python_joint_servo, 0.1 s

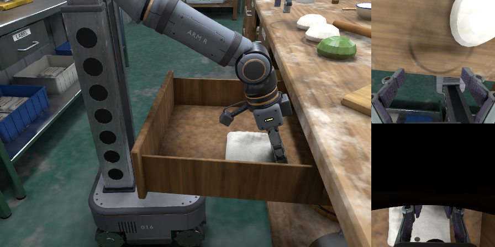R joints -16 25 75 28 -40 0, 374 -403 668, 36 -5 -93, -12 -99 0, 37. L joints 22 0 77 0 -99 0, 532 217 854, 0 0 -100, 0 -100 0, 106. Torso joints 805. Camera 164 -908 1079, 0 84 -54, 100 -1 -3
right.servo_j([-0.275, 0.444, 1.311, 0.491, -0.694, -0.001])
right.gripper.move(0.037)
left.servo_j([0.378, -0.001, 1.352, -0.002, -1.731, -0.001])
left.gripper.move(0.106)
torso.move(0.805)

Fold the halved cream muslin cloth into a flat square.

right.servo_j([-0.270, 0.450, 1.295, 0.506, -0.687, -0.015])
right.gripper.move(0.042)
left.servo_j([0.378, -0.001, 1.353, -0.003, -1.731, -0.001])
